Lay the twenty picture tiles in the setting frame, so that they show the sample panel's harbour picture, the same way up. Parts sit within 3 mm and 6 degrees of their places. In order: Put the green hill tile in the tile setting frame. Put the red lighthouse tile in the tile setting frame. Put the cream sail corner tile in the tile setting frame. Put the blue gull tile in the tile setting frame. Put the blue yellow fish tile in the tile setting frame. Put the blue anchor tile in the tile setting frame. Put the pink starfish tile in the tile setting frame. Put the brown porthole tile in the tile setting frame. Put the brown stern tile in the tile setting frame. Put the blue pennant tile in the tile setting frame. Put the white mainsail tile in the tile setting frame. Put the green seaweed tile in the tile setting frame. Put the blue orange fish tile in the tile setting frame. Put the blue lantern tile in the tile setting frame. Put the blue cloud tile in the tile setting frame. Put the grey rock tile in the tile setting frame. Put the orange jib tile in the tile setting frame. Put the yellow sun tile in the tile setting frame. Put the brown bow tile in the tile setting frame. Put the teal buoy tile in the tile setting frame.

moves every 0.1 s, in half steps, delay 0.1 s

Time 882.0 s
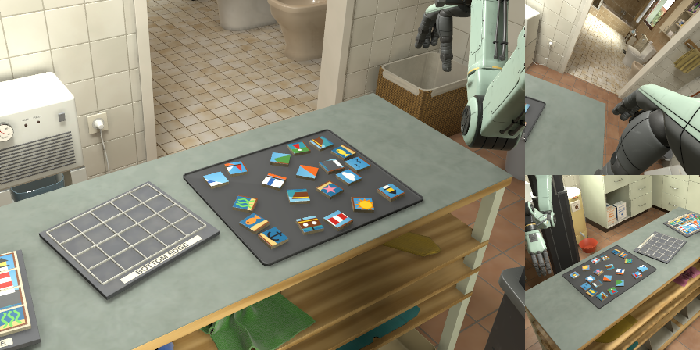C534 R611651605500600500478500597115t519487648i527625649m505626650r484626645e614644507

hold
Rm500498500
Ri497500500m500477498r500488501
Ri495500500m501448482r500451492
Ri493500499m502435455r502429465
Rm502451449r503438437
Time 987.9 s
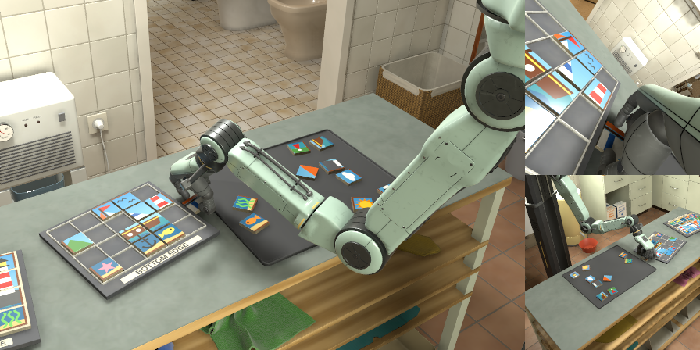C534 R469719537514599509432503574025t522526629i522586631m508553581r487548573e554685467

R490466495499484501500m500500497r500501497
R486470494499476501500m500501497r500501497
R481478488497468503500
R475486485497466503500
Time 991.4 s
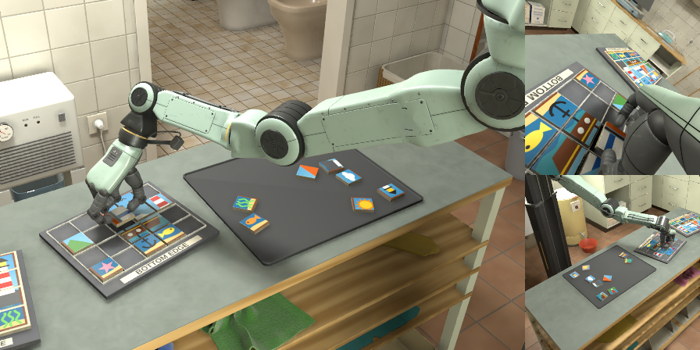C534 R430714516503600500429502429025t521526629i522586631m508554576r487552567e516645494

R501520499500504500500
R501518499
R500512500
hold
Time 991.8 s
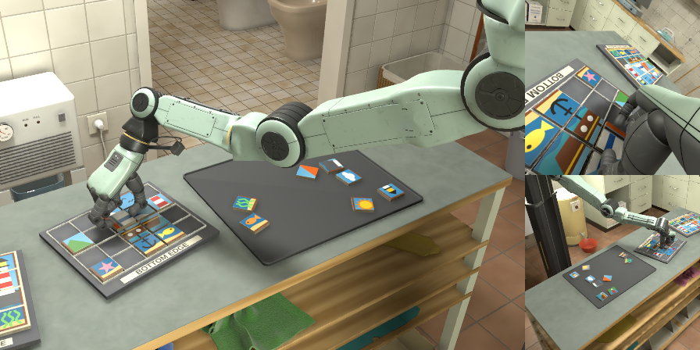C534 R430717516503600500428502431025t521526629i522586631m508554576r487552567e517645494

hold
Rt501507498i501493498
R500498500t500502499i500498499
Rt500499500i500501500
R500498500
R500490500t500498500i500501500
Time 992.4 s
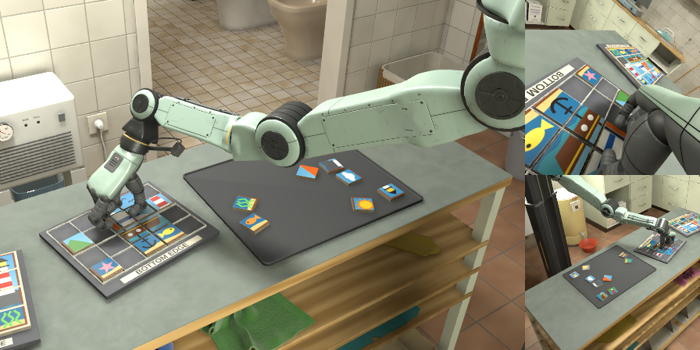C534 R430717516503600500428502430025t521526629i522587631m508554576r487552567e516645494

R501480501500502500500t500497500i500503500m500499504r500499503
R513476505500508500500m500498508r500499506
R525478510499514499500m500498509r500499506
R539482513497520500500m500500507r500499507
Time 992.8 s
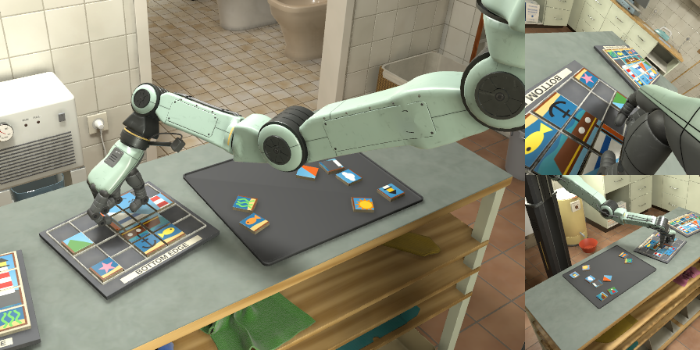C534 R431714516503600500426502432029t521523629i522589631m508553580r487551570e519649493

R547486516497526500500m500501506r500499506
R559492519497528497500r500498505
R568494524497528497500
R577498524496530498500
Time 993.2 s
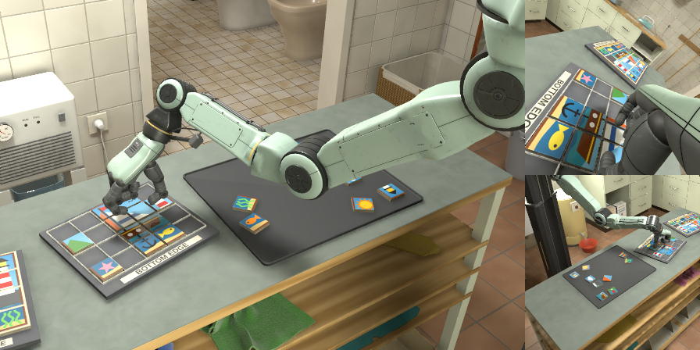C534 R441710520503600498415502447030t521522629i522590631m508553588r487549578e530662490

R582500527496532498500r500500501
R587502529496532498500
R587502529496532498500
R584502529496532498500
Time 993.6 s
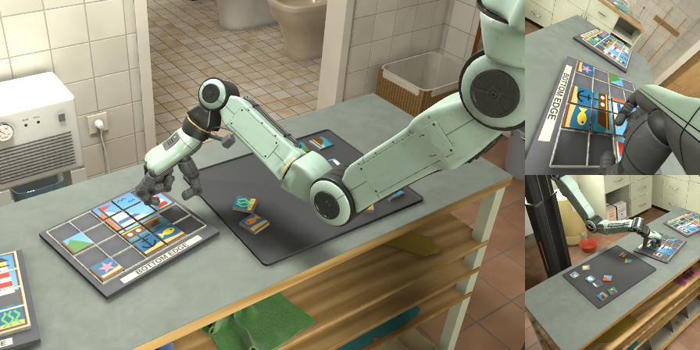C534 R459710526502600494405500469030t521522629i522590631m508553589r487549580e545675486

R584502529496532498500
R587504529496532498500
R587508529496532498500
R582512527497532500500
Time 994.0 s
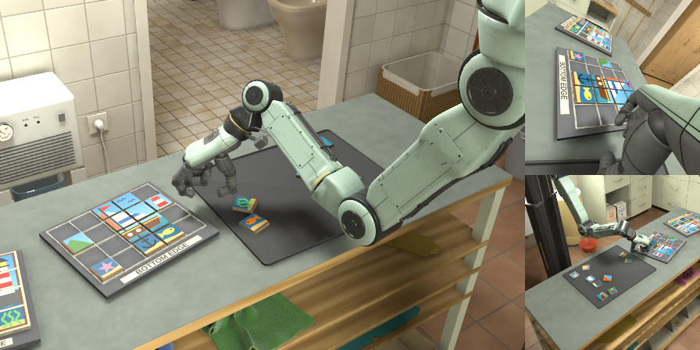C534 R478710532500600491400500494030t521522629i522590631m508553589r487549580e559682482

R574518524497534500500
R561524520497530497500
R543526515499524499500
R525526510500516500500
